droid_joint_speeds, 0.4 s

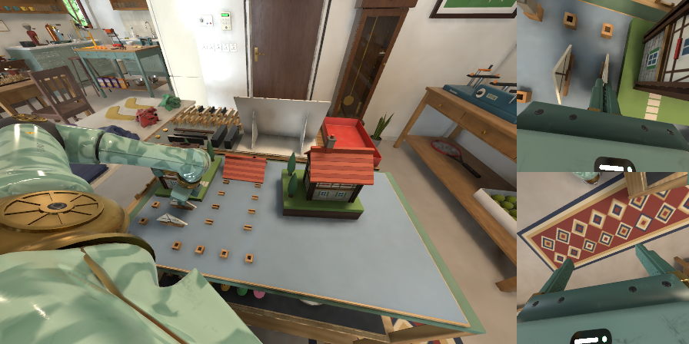R joints 50 133 -51 131 -90 84 -129, 229 -489 243, 1 -1 -100, 95 33 0, 110. L joints 64 92 -84 124 99 -111 14, 266 507 55, -23 40 -89, 87 50 0, 3. Torso joints 315. Base. Head 39 42. Camera 140 53 537, 58 47 -67, 63 -77 0

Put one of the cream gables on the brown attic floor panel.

[0.00, 0.00, 0.00, 0.00, 0.00, 0.00, 0.00, 0.00, 0.04, 0.05, 0.07, 0.05, 0.12, -0.11, 0.02, 1.00, 0.000, 0.000, 0.000, 0.000, 0.00, 0.00]
